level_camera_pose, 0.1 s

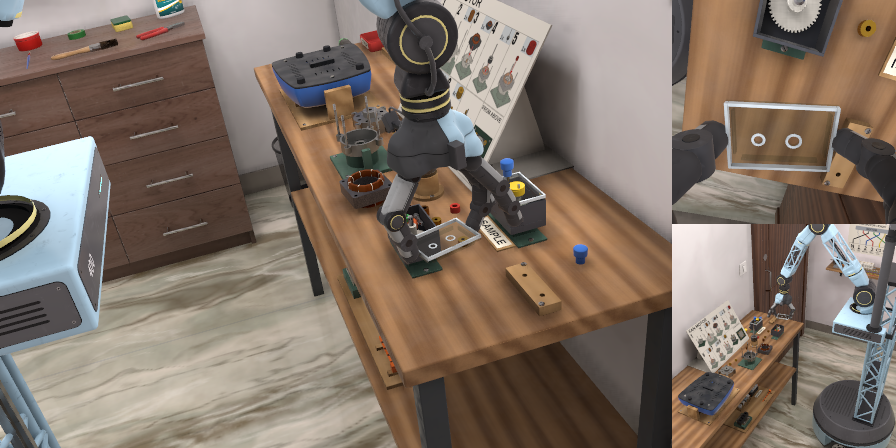R 62 512 799, 3 100 1, 89 -3 45, 79, tips 0 -55 176, 30 95 176, 0 48 178, -30 95 177. Camera 615, -8 51 86, 99 16 0
R515628450503600501589497545079t500500500i500500500m500500500r500500500

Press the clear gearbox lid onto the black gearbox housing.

R514626454503600501599497516065t500511499m500484498
